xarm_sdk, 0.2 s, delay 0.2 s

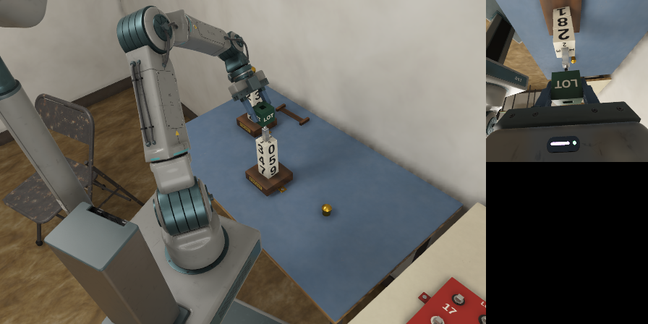R 491 17 286, -25 -56 -79, 91 -42 1, 49. Base. Camera -316 -431 985, 60 40 -69, 47 -88 -10
arm.set_servo_cartesian([491.1, 16.9, 285.7, 179.4, 38.2, 64.9])
arm.set_gripper_position(382)
base.move(0.0, 0.0, 0.0)

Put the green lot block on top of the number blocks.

arm.set_servo_cartesian([490.1, 14.5, 258.1, 180.2, 38.5, 65.4])
arm.set_gripper_position(303)
